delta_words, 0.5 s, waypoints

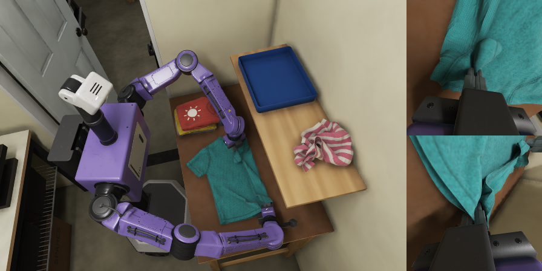R 183 1196 367, 8 62 78, -21 -75 62, 7. L 55 1184 645, 2 100 0, -88 2 -48, 4. Base. Camera 1223, -7 85 52, 100 8 0

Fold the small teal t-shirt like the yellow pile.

R right 1 cw 3 tipleft 3 close 1 L left 2 down 11 ccw 1 tipleft 1 open 2 B500500500
